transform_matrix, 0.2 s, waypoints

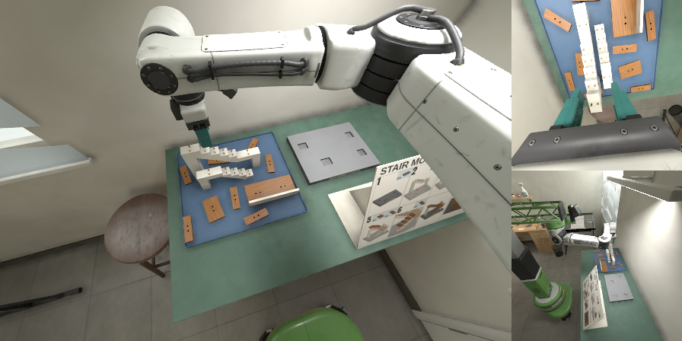R 856 212 241, 0 0 -100, -100 0 0, 48. Base. Head -17 60. Camera 506 175 610, 48 -15 -87, -29 -96 0
matrix: -0.005 -1.000 0.005 0.856 -1.000 0.005 -0.005 0.212 0.005 -0.005 -1.000 0.241; gripper: 0.048
base: 0.000 0.000 0.000
head: -0.299 1.049

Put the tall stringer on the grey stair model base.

matrix: -0.014 -1.000 0.007 0.866 -1.000 0.014 0.004 0.212 -0.004 -0.007 -1.000 0.206
